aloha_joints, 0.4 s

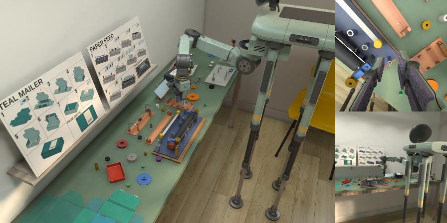R joints 9 100 -79 118 -77 97 61, 493 319 895, 3 -3 -100, 76 -65 4, 25. Torso joints 619. Base. Camera -6 1540 1826, 34 -72 -61, -90 -43 0
[0.156, 1.738, -1.386, 2.064, -1.352, 1.692, 1.067, 0.21, 0.619, 0.000, 0.000, 0.000]

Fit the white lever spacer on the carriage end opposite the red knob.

[0.201, 1.733, -1.438, 1.979, -1.410, 1.687, 0.386, 0.21, 0.619, 0.000, 0.000, 0.000]
